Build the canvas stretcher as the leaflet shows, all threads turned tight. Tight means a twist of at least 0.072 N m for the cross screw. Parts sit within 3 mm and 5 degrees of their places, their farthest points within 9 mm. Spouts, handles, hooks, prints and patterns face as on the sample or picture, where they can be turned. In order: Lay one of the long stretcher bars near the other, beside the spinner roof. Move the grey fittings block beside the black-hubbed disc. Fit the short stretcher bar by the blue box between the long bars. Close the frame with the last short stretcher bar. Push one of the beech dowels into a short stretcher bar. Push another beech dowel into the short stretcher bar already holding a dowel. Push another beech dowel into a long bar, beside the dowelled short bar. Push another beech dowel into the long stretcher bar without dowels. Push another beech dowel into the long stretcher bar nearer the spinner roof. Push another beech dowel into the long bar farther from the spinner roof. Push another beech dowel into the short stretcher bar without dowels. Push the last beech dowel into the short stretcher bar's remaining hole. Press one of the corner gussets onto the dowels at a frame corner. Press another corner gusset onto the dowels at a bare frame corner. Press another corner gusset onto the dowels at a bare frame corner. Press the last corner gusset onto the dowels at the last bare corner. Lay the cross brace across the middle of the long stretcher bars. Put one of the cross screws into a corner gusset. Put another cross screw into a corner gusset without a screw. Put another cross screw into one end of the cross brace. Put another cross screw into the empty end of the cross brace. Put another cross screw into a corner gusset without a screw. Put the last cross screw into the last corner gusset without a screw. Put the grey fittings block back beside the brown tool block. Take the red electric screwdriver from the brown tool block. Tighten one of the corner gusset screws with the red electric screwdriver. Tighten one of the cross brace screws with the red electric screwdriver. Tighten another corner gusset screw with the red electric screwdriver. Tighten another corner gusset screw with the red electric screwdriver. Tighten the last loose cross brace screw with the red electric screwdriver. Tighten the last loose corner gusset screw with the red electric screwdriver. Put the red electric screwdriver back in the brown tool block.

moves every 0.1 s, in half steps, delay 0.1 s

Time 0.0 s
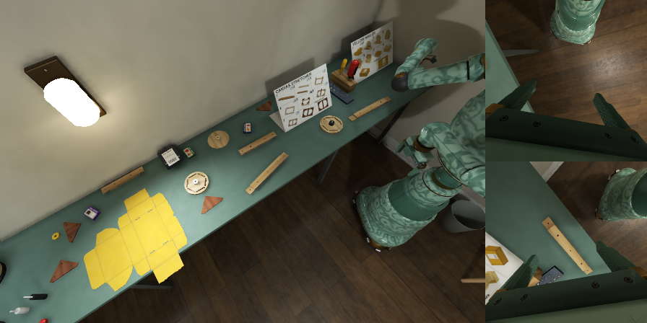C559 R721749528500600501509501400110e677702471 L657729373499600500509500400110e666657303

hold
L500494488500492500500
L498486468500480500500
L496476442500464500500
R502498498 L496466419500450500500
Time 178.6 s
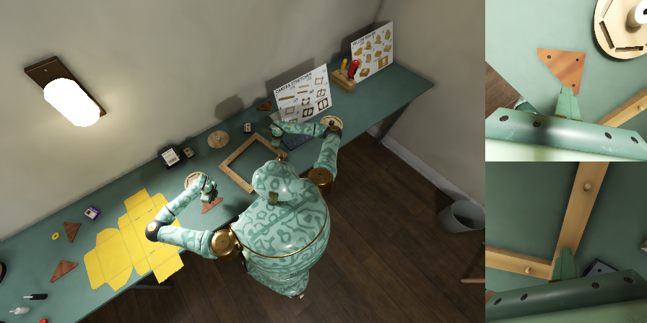C559 R526801447501600500525500597000e594738424 L429792361499600500522500598000e385734304

R502490498 L471510507500446500540
R500482498 L466514504500430500540
R502474500 L470518501500422500540
R502476500 L478522502500422500537
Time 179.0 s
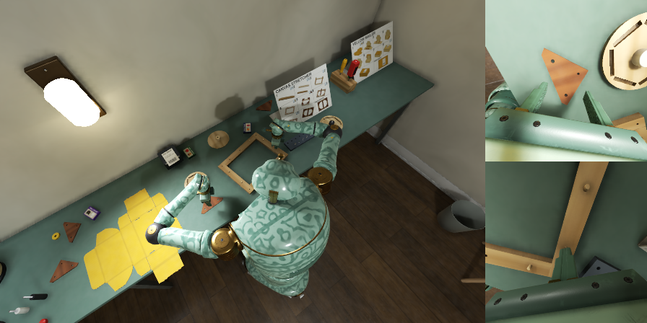C559 R526798446501600499525501597000e594737424 L423794362500600500482500598080e384736301

R502480502 L486524502500430500500
R500484500 L492526501500444502500
L496526501500468502500
L498524500
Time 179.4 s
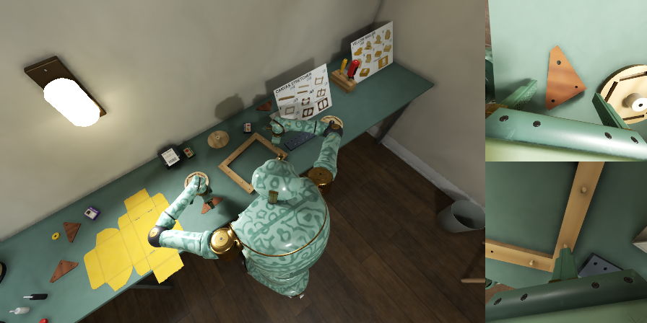C559 R526795447501600499525500597000e594735424 L420799362499600500440500580106e385741299

R502500500 L500516500
L502506498500500500500
hold
hold
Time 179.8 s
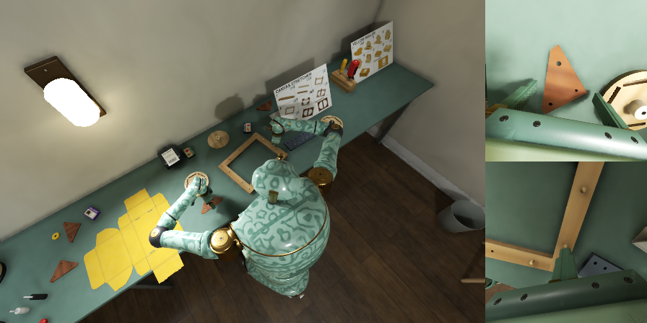C559 R526795447501600499525501597000e594735424 L420802362499600500439500579106e385743299

L500498500
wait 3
L500512502
L501522504
L500524502
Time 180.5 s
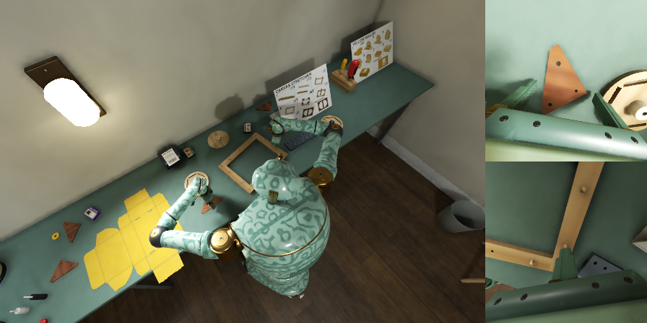C559 R526795447501600499525501597000e594735424 L420804363499600500439500579106e385744299

L500518500
hold
hold
hold
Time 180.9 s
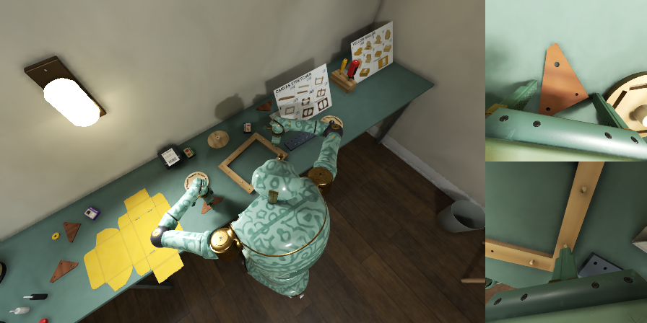C559 R526795447501600499525501597000e594735424 L420807363499600500439500579106e386746300

L500500500500500500460
L500500500500500500460
L500500500500500500460
L500500498500500500490
L502500498500500500490
L502500498500500500490
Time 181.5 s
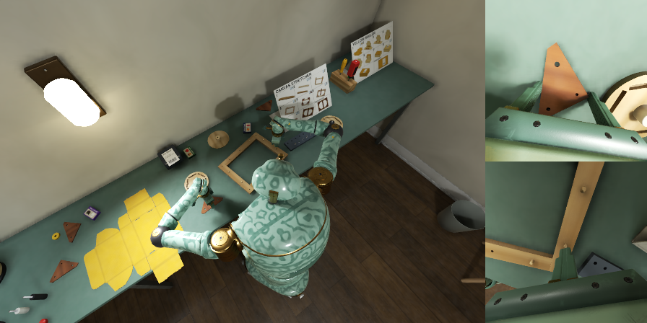C559 R526795447501600499525501597000e594735424 L420807363499600500439500579087e386746300

hold
L500500500
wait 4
L500478500500502500500
L502458500500508500500
L504454501500534500500
